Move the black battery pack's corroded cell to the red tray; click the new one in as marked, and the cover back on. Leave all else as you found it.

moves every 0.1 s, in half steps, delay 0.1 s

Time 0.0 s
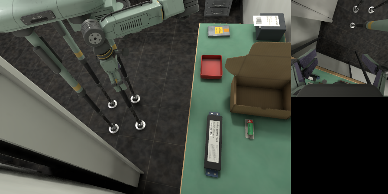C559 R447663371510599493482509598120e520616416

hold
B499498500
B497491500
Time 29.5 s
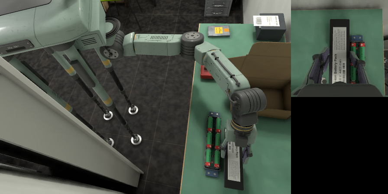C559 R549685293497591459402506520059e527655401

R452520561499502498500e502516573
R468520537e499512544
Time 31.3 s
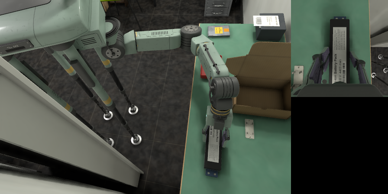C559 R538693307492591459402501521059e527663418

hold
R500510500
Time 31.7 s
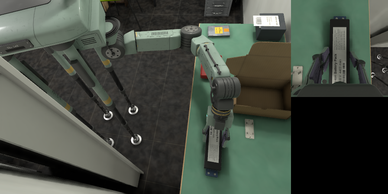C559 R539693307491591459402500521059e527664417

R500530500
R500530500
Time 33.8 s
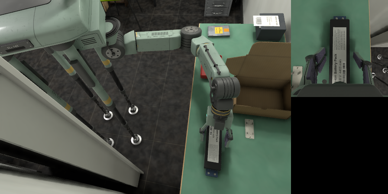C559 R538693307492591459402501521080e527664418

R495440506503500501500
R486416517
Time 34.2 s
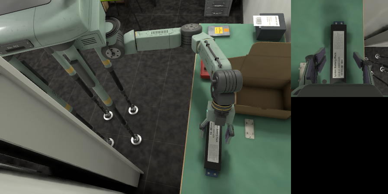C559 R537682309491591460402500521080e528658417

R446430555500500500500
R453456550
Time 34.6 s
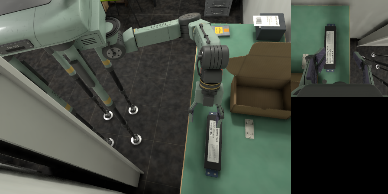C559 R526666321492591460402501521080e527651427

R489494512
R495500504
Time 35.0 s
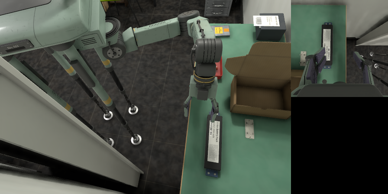C559 R524664323492591460402500521080e527651428

hold
hold
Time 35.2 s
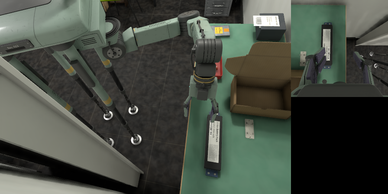C559 R524664323492591460402500521080e527651428

hold
hold
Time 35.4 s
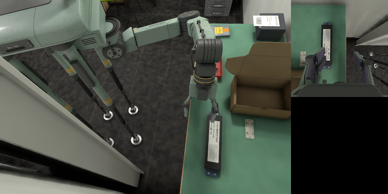C559 R524664323491591460402500521080e527651427

hold
hold
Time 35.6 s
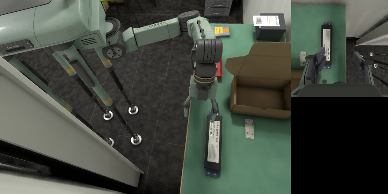C559 R524664323491591460402500521080e527651427

done
